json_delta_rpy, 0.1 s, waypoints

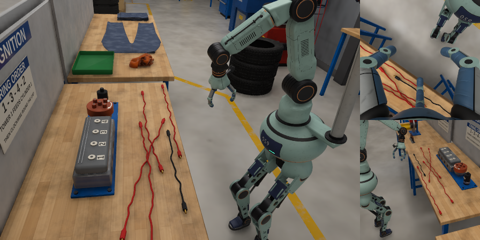R 296 -155 232, -30 -19 -94, 16 96 -24, 100, tips 0 -62 146, 48 28 147, -48 28 147. Base. Camera 1002 784 834, -40 -74 -54, -90 44 6

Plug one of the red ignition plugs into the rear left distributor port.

{"arm": {"position": {"x": 10.4, "y": 20.7, "z": -15.8}, "rotation": {"roll": -5.1, "pitch": 0.6, "yaw": -1.6}, "grip": 0.62, "thumb": {"thumb_x": 0.0, "thumb_y": 5.2, "thumb_z": 0.1}, "index": {"index_x": -6.8, "index_y": -4.1, "index_z": 0.1}, "middle": {"middle_x": 6.8, "middle_y": -4.1, "middle_z": 0.1}}}
